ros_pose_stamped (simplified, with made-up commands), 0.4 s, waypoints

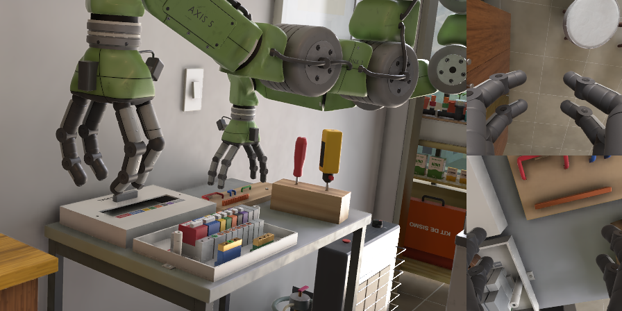R 536 -98 934, -1 0 -100, -21 -98 0, 124, tips 19 -70 147, 18 70 147, -18 69 147, -18 -70 147. L 207 643 1125, 0 0 -100, -99 -11 0, 39, tips 18 28 146, 18 -27 146, -18 -27 146, -18 28 147. Base. Camera -324 1145 1313, 57 -80 -21, -80 -59 8
right_pose: {position: {x: 0.5360, y: -0.0977, z: 0.9345}, orientation: {x: -0.995, y: 0.104, z: 0.005, w: 0.001}}
right_gripper: {position: 0.1235}
right_thumb: {thumb_x: 0.0189, thumb_y: -0.0699, thumb_z: 0.1468}
right_index: {index_x: 0.0184, index_y: 0.0696, index_z: 0.1466}
right_middle: {middle_x: -0.0184, middle_y: 0.0693, middle_z: 0.1466}
right_ring: {ring_x: -0.0184, ring_y: -0.0700, ring_z: 0.1468}
left_pose: {position: {x: 0.2068, y: 0.6434, z: 1.1248}, orientation: {x: 0.745, y: -0.667, z: 0.002, w: 0.002}}
left_gripper: {position: 0.0386}
left_thumb: {thumb_x: 0.0184, thumb_y: 0.0276, thumb_z: 0.1464}
left_index: {index_x: 0.0184, index_y: -0.0270, index_z: 0.1464}
left_middle: {middle_x: -0.0184, middle_y: -0.0270, middle_z: 0.1464}
left_ring: {ring_x: -0.0184, ring_y: 0.0275, ring_z: 0.1466}
base: {forward: 0.0000, left: 0.0000, turn_left: 0.000}

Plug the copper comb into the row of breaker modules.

right_pose: {position: {x: 0.5541, y: -0.1469, z: 0.9021}, orientation: {x: -1.000, y: 0.003, z: 0.001, w: 0.001}}
right_gripper: {position: 0.1238}
right_thumb: {thumb_x: 0.0189, thumb_y: -0.0705, thumb_z: 0.1469}
right_index: {index_x: 0.0184, index_y: 0.0692, index_z: 0.1462}
right_middle: {middle_x: -0.0184, middle_y: 0.0692, middle_z: 0.1467}
right_ring: {ring_x: -0.0184, ring_y: -0.0699, ring_z: 0.1469}
left_pose: {position: {x: 0.2070, y: 0.6433, z: 1.1249}, orientation: {x: 0.745, y: -0.667, z: 0.001, w: 0.002}}
left_gripper: {position: 0.0384}
left_thumb: {thumb_x: 0.0184, thumb_y: 0.0277, thumb_z: 0.1464}
left_index: {index_x: 0.0184, index_y: -0.0266, index_z: 0.1463}
left_middle: {middle_x: -0.0184, middle_y: -0.0266, middle_z: 0.1463}
left_ring: {ring_x: -0.0184, ring_y: 0.0276, ring_z: 0.1465}
base: {forward: 0.0000, left: -0.0002, turn_left: 0.000}
